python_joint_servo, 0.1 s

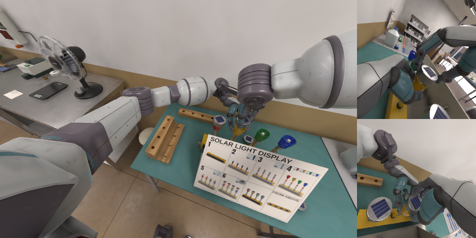R joints 136 34 -125 128 69 -86 120, 583 -125 291, -6 -11 -99, 88 -48 0, 47, tips 21 25 153, 34 95 155, 9 90 154. L joints 84 18 -79 69 138 -82 -19, 590 -124 223, -89 -11 -44, -12 99 0, 19, tips 21 -30 153, 22 -86 154, 9 -54 84. Torso joints 520. Base. Camera 159 28 691, 62 23 -75, 35 -94 0
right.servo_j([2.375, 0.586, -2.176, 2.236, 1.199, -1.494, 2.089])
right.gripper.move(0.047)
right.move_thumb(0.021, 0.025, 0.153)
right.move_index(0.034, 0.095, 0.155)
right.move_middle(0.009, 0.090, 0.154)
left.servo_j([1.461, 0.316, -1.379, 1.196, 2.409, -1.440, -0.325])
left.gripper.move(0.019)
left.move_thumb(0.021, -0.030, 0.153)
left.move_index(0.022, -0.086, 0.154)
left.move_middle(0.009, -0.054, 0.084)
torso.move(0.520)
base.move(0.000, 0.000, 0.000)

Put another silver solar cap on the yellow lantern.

right.servo_j([2.380, 0.604, -2.180, 2.256, 1.186, -1.496, 2.096])
right.gripper.move(0.032)
right.move_thumb(0.024, 0.054, 0.145)
right.move_index(0.032, 0.077, 0.151)
right.move_middle(0.008, 0.076, 0.150)
left.servo_j([1.461, 0.316, -1.379, 1.198, 2.409, -1.439, -0.324])
left.gripper.move(0.005)
left.move_thumb(0.024, -0.061, 0.143)
left.move_index(0.027, -0.056, 0.144)
left.move_middle(0.009, -0.054, 0.081)
